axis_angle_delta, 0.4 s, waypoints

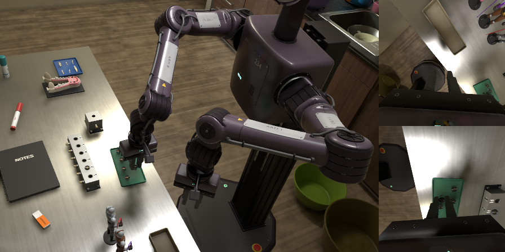R 507 61 47, 1 -9 -100, 99 17 0, 14. L 413 303 144, 0 0 -100, 82 -57 0, 25. Camera 746 836 1002, -34 -65 -68, -93 33 15

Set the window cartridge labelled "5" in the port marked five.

right position: 6.8 -5.6 1.9; rotation: 0.00 0.00 1.00 38.5; gripper: 0.0
left position: 0.0 0.0 0.0
